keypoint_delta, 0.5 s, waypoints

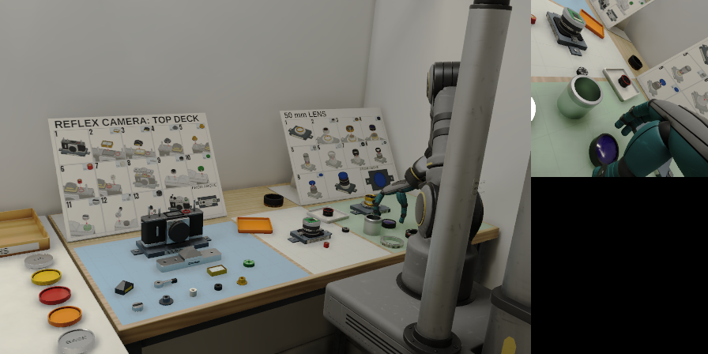R 370 467 1297, 0 100 0, -85 0 53, 54, tips 13 5 105, 18 73 106, 3 72 105. Base. Camera 499, 2 28 96, 100 -6 0

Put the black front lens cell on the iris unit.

R501512500495499503503499498t500502500i500498500m500497500 B500500500
